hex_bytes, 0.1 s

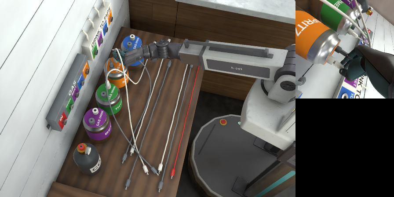R -150 1166 903, -86 14 49, -50 0 -87, 5, tips 14 34 122, 23 57 122, 7 50 124, -8 29 65, -17 31 57. Base. Camera 2155, 0 87 49, 100 0 0

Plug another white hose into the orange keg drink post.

820801803800800800FFF800800800800800800800800800800800800800800800800800800
